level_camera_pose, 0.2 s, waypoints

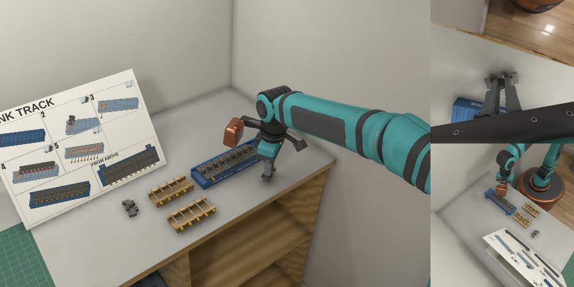R 150 786 833, 0 100 0, -41 0 -91, 11. Camera 824, 0 64 77, 100 0 0
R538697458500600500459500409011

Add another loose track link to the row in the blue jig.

R537689461500600500428500430000
